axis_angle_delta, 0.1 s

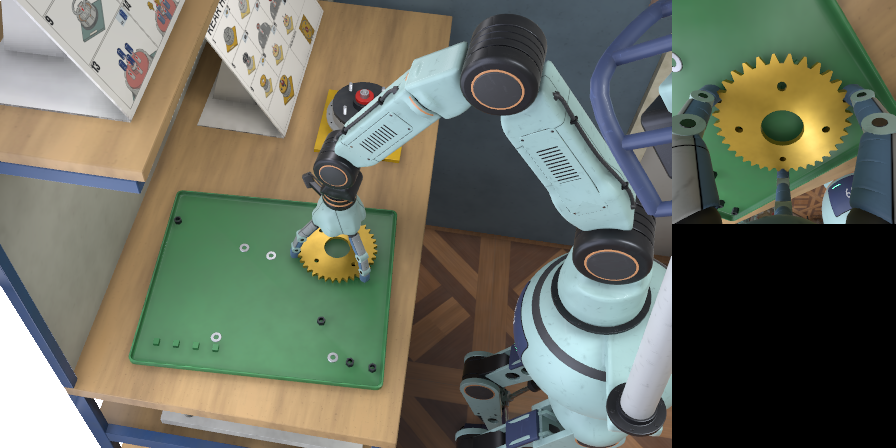R 422 -50 18, 0 0 -100, -95 -31 0, 142, tips 0 -81 146, 68 37 146, -69 38 146. Base. Camera 290 795 1255, 9 -59 -81, -98 -17 1

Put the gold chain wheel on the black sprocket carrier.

position: 0.0 0.0 0.2; rotation: -0.40 -0.92 0.01 0.1; gripper: 12.8; thumb: 0.0 1.2 0.3; index: -2.7 -1.3 0.5; middle: 2.8 -1.4 0.5
base: 0.0 0.0 0.0
